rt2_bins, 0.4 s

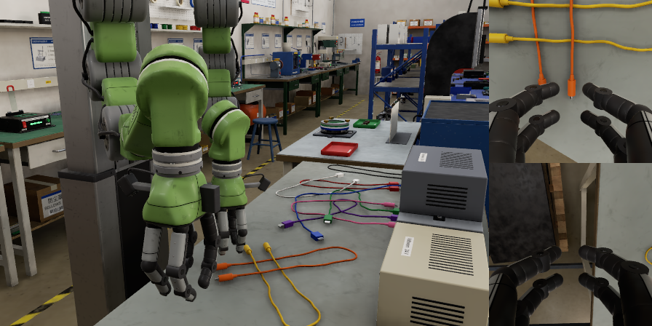R 360 -442 190, 0 0 -100, 0 100 0, 19, tips 19 -17 146, 18 17 147, -18 17 147, -18 -17 147. L 255 -108 84, 0 0 -100, 63 -78 0, 25, tips 19 21 147, 18 -20 146, -18 -20 146, -18 21 147. Base. Camera 657 -895 487, -40 88 -25, 91 41 -2

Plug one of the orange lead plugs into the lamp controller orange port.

0 128 128 128 128 128 128 218 128 128 128 128 128 128 128 128 128 128 128 128 129 128 123 128 127 129 204 128 128 128 128 128 128 128 128 128 128 128 128 128 128 128
